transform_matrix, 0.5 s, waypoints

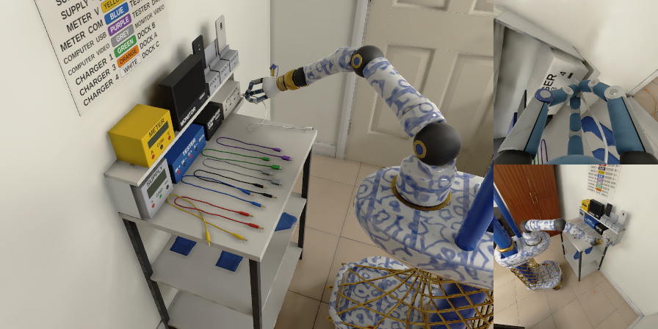R 747 -373 864, 89 3 -45, -45 -4 -89, 5, tips 0 -3 145, 13 6 146, -13 6 145. Base. Camera 180 912 1749, 31 -67 -67, -92 -38 -4
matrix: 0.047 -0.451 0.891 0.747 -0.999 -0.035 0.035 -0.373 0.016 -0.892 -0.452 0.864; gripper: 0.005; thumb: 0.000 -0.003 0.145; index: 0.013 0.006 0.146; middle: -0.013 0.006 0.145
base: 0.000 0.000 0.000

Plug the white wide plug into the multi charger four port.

matrix: 0.034 -0.450 0.892 0.760 -0.999 -0.015 0.030 -0.372 0.000 -0.893 -0.450 0.865; gripper: 0.000; thumb: 0.000 0.004 0.140; index: -0.008 -0.001 0.133; middle: 0.009 -0.001 0.132
